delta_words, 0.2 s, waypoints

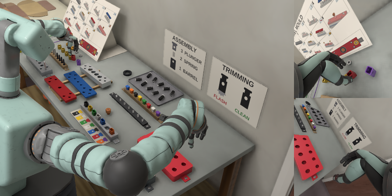R 171 741 781, 0 100 0, 56 0 83, 37, tips 13 14 105, 18 65 105, 3 64 106. L -365 881 1584, 0 100 0, -38 0 -92, 36, tips 12 -15 105, 18 -64 105, 3 -63 106. Base. Camera 934, 2 60 80, 100 -3 0

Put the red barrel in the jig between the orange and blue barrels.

R right 0 tipaway 0 open 1t500500500i500500501m500500500 L down 10 close 12t500492500i500506500m501506500 B500500500
